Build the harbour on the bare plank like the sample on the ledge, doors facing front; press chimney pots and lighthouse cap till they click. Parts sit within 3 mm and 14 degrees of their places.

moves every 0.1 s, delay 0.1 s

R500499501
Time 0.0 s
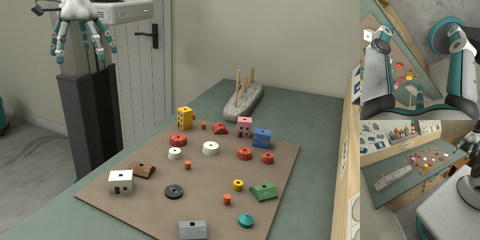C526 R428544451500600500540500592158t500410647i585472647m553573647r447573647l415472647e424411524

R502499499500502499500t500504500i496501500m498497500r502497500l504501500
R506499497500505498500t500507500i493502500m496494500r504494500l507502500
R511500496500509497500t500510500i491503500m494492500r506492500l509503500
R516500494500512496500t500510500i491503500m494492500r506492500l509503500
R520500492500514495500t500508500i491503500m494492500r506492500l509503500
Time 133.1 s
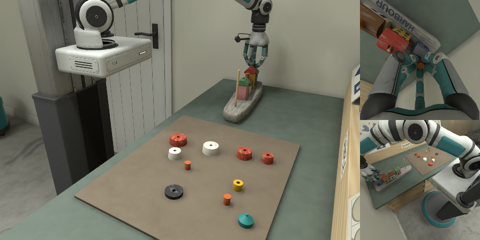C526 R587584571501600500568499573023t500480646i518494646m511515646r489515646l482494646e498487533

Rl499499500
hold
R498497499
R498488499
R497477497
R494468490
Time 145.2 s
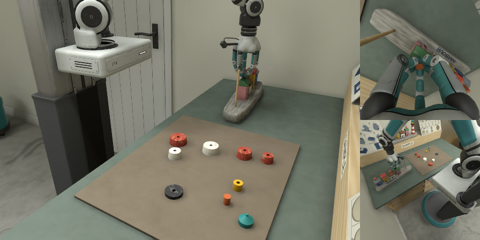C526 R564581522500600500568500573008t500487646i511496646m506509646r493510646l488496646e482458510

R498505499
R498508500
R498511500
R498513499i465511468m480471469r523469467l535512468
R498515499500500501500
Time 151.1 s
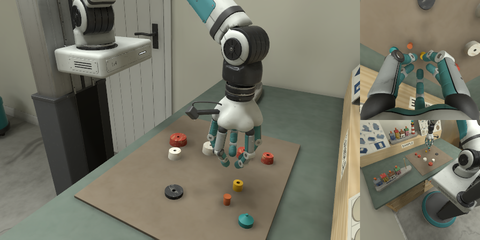C526 R528590381500600501573499568030t500477647i522493647m514519646r487519647l478493647e471472447

R495515483499501500500
R497510490
R498505496
R499501499
hold
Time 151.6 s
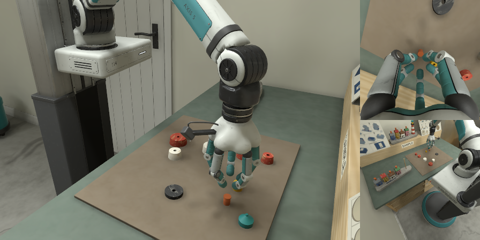C526 R526596373500600500574500567030t500477647i522493647m514519646r487519647l478493647e472480441

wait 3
R500499502
hold
R500499502
hold
hold
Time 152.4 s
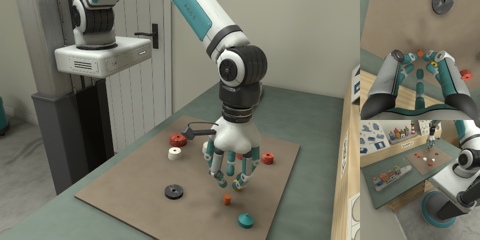C526 R526596374500600500574500567030t500477647i522493647m514519646r487519647l478493647e472480441

hold
R499504501
R499511501
R498518501
R498522501
R499522501
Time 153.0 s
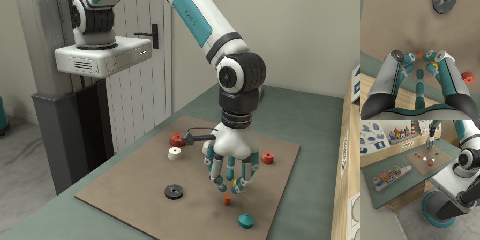C526 R526601374500600500574500567030t500477647i522493647m514519646r487519647l478493647e473482440

R499520501t500502500i498500500m499499500r501498500l502501500
R499515501t500505500i495501500m497496500r503496500l505502500
R499510501t500505500r503496500l505502500
R499504501t500505500i495502500m497496500r503495500l506502500
R499501501t500505500i495502500m497496500r503495500l506502500
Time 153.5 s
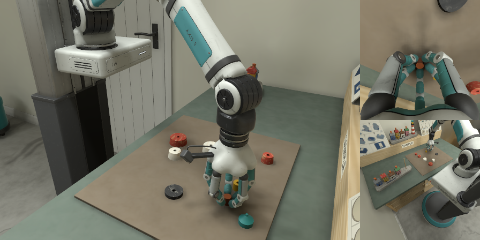C526 R526610374500600500574500567023t500481647i518494647m512516647r489516647l482494647e474488438

Rt500505500i495502500m497496500r504495500l506502500
Rt500505500i495502500m497496500r504495500l506502500
Rt500501500i499500499r501499499l502500499
Rt500511493i484505489m491487490r510486489l516505489
R500498501t500521485i471509477m483476477r518475476l530509476
